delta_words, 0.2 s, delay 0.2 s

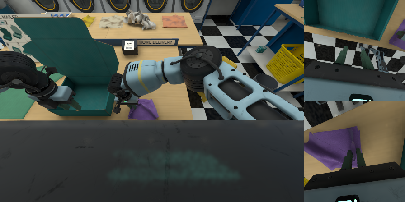R -112 538 268, 14 99 0, -99 14 8, 14. L -341 390 193, -1 100 0, 100 1 -2, 41. Base. Head 0 60. Camera 560, 0 87 50, 100 0 0

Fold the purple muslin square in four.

R left 4 tipleft 1 L right 0 B500500500
